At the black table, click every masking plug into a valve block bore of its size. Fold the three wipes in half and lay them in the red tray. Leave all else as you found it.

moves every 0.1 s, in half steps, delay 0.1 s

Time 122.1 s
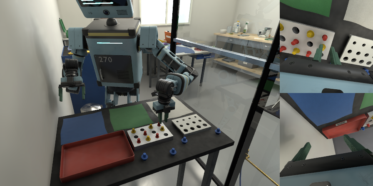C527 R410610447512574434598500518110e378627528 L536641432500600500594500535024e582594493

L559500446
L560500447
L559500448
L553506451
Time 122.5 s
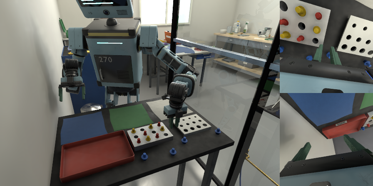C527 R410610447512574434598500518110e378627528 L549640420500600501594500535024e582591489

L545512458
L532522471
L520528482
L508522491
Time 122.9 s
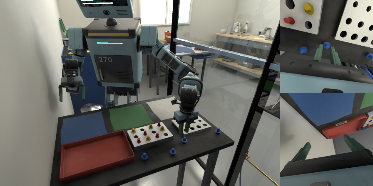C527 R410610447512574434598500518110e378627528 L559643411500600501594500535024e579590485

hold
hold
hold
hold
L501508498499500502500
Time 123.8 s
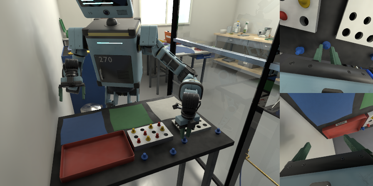C527 R410610447512574434598500518110e378627528 L561649410500600500594500535024e578592485

L500520500
L500512500
hold
hold
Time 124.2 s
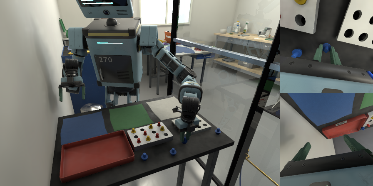C527 R410610447512574434598500518110e378627528 L561653410500600500594500535024e577593485

L500500500500500500494
hold
L500500500500500500494
hold
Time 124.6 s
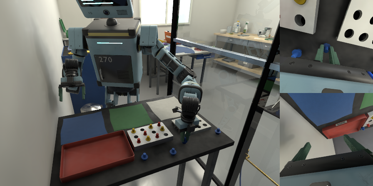C527 R410610447512574434598500518110e378627528 L561653410500600500594500535018e577593485

L500498500500500500495
hold
hold
hold
L500478500
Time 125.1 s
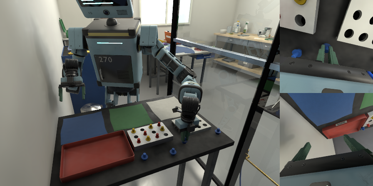C527 R410610447512574434598500518110e378627528 L561653410500600500594500535013e577593485

L498454499
L489436502
L473436511
L448456520
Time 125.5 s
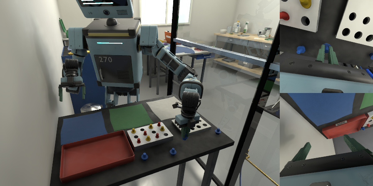C527 R410610447512574434598500518110e378627528 L560647409500600499594500535013e578591485

L426482527503502499500
L417500530
L423508528500500500500
L442524521e487516501
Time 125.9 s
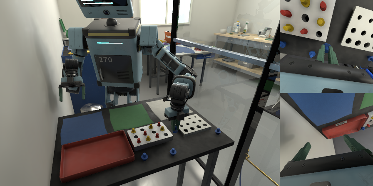C527 R410611447512574434598500518110e378627528 L546639415500600500594500534013e577592485

L468534512
L487524505
L496510502
hold
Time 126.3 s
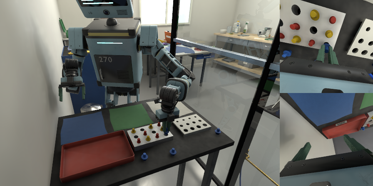C527 R410610447512574434598500518110e378627528 L537644418500600500594500534013e575595485

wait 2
L501502498
L501504498
L500506500
L500510500
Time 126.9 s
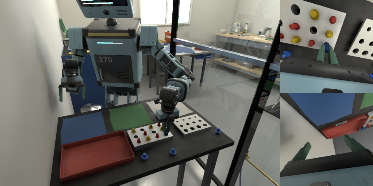C527 R410610447512574434598500518110e378627529 L537645418500600500594500534013e575595485

L500510500500498500500
L500508500
L500506500
L500508500
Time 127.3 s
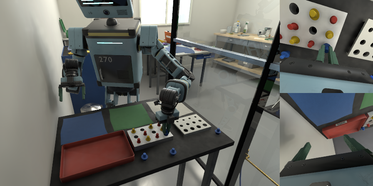C527 R410610447512574434598500518110e378627529 L537647418500600500594500535013e574596485

L500510500
L500512500
L500514500
L500516500
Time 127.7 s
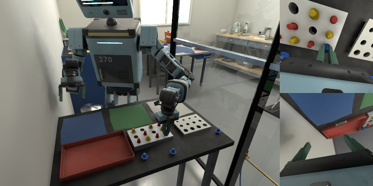C527 R410610447512574434598500518110e378627529 L537647418500600500594500535013e574596485

L500514500
L500514500
L500518500
L500520500
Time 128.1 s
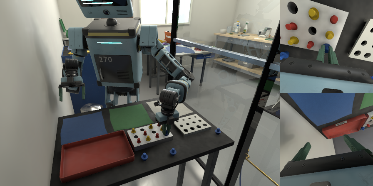C527 R410610447512574434598500518110e378627529 L537648418500600500594500535013e574596486

L500522500
L500524500
L500526500
L500530500
L500532500
L500530500
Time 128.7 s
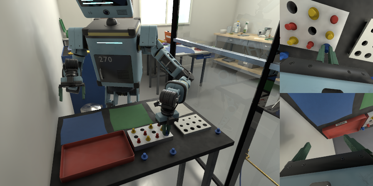C527 R410611448512574434598500518110e378627529 L537649418500600500594500535013e574597486

L500530500
L500534500
L500536500
L501504498
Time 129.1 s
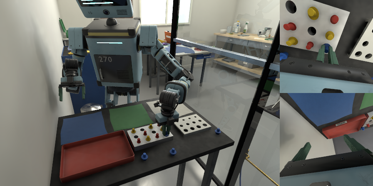C527 R410610448512574434598500518110e378627529 L537650418500600500594500535013e573597486

R502502494
hold
hold
hold
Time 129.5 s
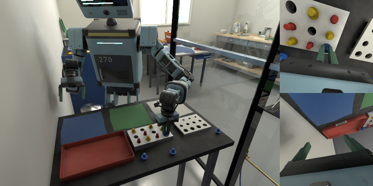C527 R410611447512574434598500518110e378627528 L537650418500600500594500535013e574597486

hold
L500500500
L500496500
hold
hold
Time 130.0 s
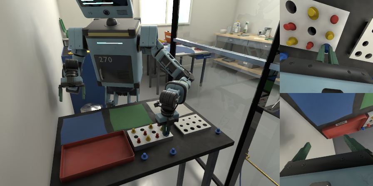C527 R410611447512574434598500518110e378627529 L537650418500600500594500535013e574597486

hold
hold
hold
L500500500
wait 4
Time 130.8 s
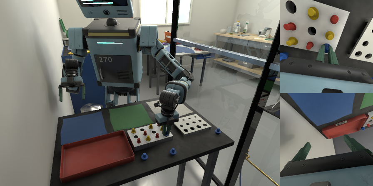C527 R410611447512574434598500518110e378627529 L537650418500600500594500535013e574597486

hold
hold
hold
L500500500500500500511
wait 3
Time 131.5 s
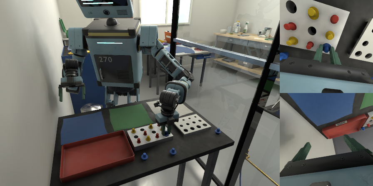C527 R410611447512574434598500518110e378627529 L537649418500600500594500535024e574597486

hold
hold
L500478500501502498500
L502456494
L506454470
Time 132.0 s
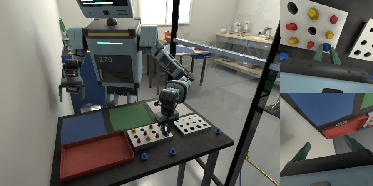C527 R410611447512574434598500518110e378627529 L537646418500600500594500534024e574597485

L509470448
L509486429
R500500500 L512496419
L512504419500500500500
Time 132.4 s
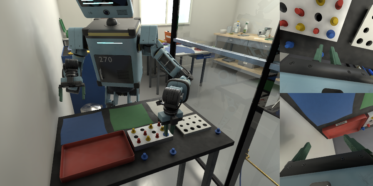C527 R410611447512574434598500518110e378627529 L539641405501600500594499534024e569593478

L511510427
L507522447
L505532467
L503524485
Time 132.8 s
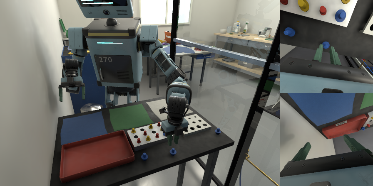C527 R410611447512574434598500518110e378627529 L541644392501600501594499534024e558589467

hold
L501500498
hold
hold
hold
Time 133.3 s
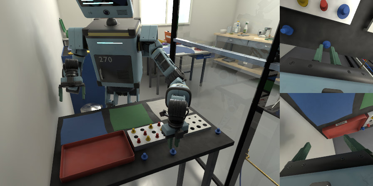C527 R410611447512574434598500518110e378627529 L542646390501600500594499534024e556589466

L503510499499500502500
L504518498
L503526499
L501526498
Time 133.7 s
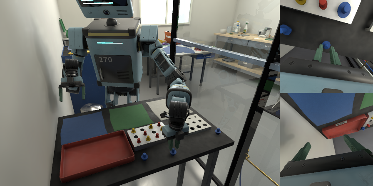C527 R410611447512574434598500518110e378627529 L542648390500600500594500534024e556589466

L500526500
L498522499
hold
L500504500
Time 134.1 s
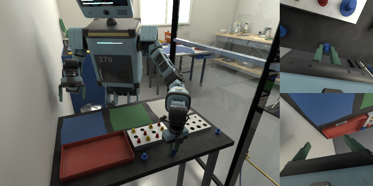C527 R410611447512574434598500518110e378627529 L542653390500600500594500534024e554591466

L500502500502498501494
hold
L500502500500500500494
hold
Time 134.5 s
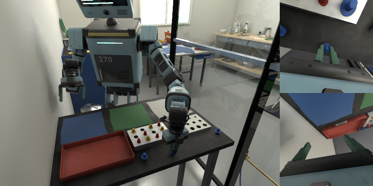C527 R410611447512574434598500518110e378627529 L542653390500600500594500535013e553590466

L500502500500500500496
hold
L500502500500500500496
L500502500500500500504
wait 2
L500482500
L499460502
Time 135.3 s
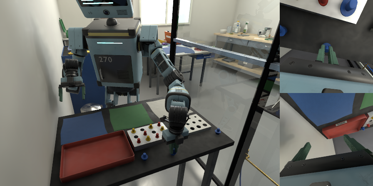C527 R410611447512574434598500518110e378627529 L542653390500600500594500535013e553590466

L499438504499502502500
L494436513
L479452534500500500500
L462476559e538518533
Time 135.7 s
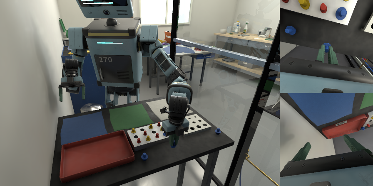C527 R410611447512574434598500518110e378627529 L542642391499600499594501534013e558589467

L455492573e538524540
L453498577
L453500577
L452502574501500498500
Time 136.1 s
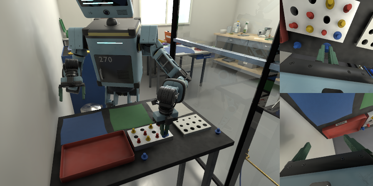C527 R410611447512574434598500518110e378627529 L531639408499600499594501534013e565593475

L456506569
L462510559
L475524541
L485534522
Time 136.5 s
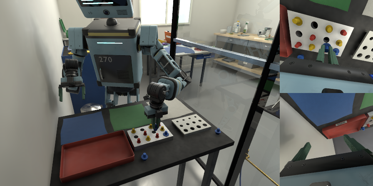C527 R410611447512574434598500518110e378627529 L522640421500600499594500534013e568598482

L493526510
hold
hold
hold
hold
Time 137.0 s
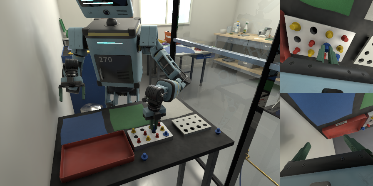C527 R410611447512574434598500518110e378627529 L521645423500600500594500534013e568600484

L501502498
L502504497500498500500
L502506497
L501508498
L500510500
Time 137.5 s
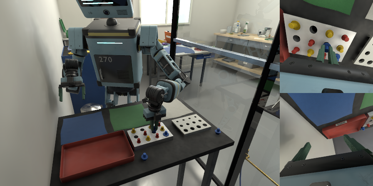C527 R410611447512574434598500518110e378627529 L521646423500600500594500535013e568601484

L500510500
L500508500
L500508500
L500510500
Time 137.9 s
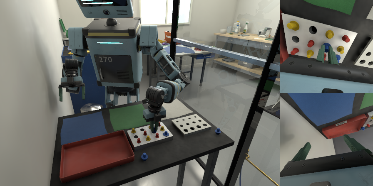C527 R410611447512574434598500518110e378627529 L521647423500600500594500535013e568601484

L500512500
L501516498
L501518498
L501518498
